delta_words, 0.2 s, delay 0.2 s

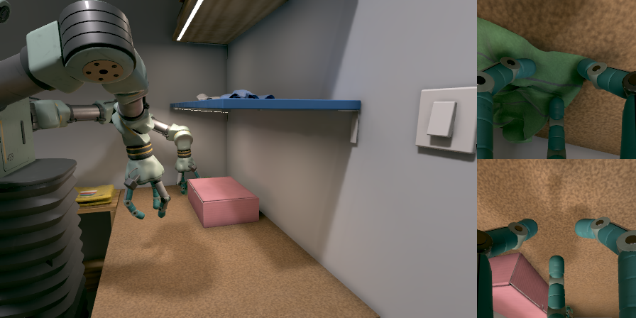R -223 266 743, 10 98 16, -85 0 53, 44, tips 0 -30 147, 26 15 147, -26 15 147. L -228 363 1306, 5 99 11, -45 12 -89, 48, tips 0 32 147, 28 -16 147, -28 -16 147. Base. Camera 385, 0 17 99, 100 -1 0

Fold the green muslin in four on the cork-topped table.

R right 0i500500500m500500500 L down 8 open 1t500500500i500500500m500500500 B500500500
